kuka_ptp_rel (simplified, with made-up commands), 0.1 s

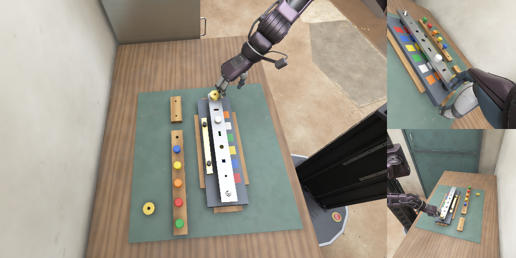R joints 71 123 -101 129 56 -29 37, 259 -445 86, 0 0 -100, 98 -20 0, 44, tips 13 10 105, 20 66 105, 5 68 105, -9 34 55, -18 33 49. Torso joints 697. Base. Camera 574 -166 599, -24 -40 -89, -82 56 -3

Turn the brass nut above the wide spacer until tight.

PTP_REL {A1 0.65, A2 -1.52, A3 0.06, A4 -0.17, A5 -0.85, A6 -1.24, A7 1.50}
GRIP(45.3)
